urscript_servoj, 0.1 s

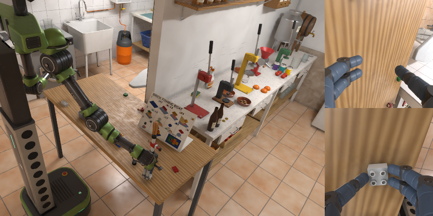R joints 69 33 43 42 -75 84, 346 -723 33, 0 0 -100, -96 -27 0, 29, tips 0 -24 146, 12 22 147, -12 21 147. L joints 45 -8 99 75 -52 107, 508 418 141, 62 -14 -77, 78 1 62, 51, tips 0 35 145, 12 -34 147, -12 -34 146. Torso joints 816. Base. Camera -400 -1369 1259, 63 52 -58, 70 -71 12
servoj([1.2105, 0.5677, 0.7430, 0.7253, -1.3132, 1.4601]) # right
rq_move(197) # right
set_thumb([0.000, -0.024, 0.146]) # right
set_index([0.012, 0.022, 0.147]) # right
set_middle([-0.012, 0.021, 0.147]) # right
servoj([0.7802, -0.1391, 1.7261, 1.3143, -0.9073, 1.8650]) # left
rq_move(151) # left
set_thumb([0.000, 0.035, 0.145]) # left
set_index([0.012, -0.034, 0.147]) # left
set_middle([-0.012, -0.034, 0.146]) # left
set_torso([0.816])
set_base([0.000, 0.000, 0.0000])

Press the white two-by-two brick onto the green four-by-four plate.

servoj([1.1819, 0.4110, 1.0818, 0.6380, -1.3741, 1.5177]) # right
rq_move(233) # right
set_thumb([0.000, 0.002, 0.134]) # right
set_index([0.012, 0.003, 0.139]) # right
set_middle([-0.012, 0.003, 0.139]) # right
servoj([0.7815, -0.1382, 1.7248, 1.3150, -0.9086, 1.8645]) # left
set_thumb([0.000, 0.034, 0.146]) # left
set_base([0.000, 0.000, -0.0001])
